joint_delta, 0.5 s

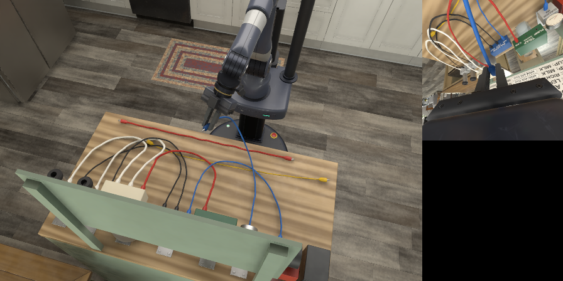R joints 6 8 85 -14 53 25, 535 -94 347, 54 -26 -80, 43 90 0, 16. Torso joints 578. Base. Camera 1177 99 1288, -52 -15 -84, -26 97 -1

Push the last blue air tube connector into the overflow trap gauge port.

R446667415581439378484
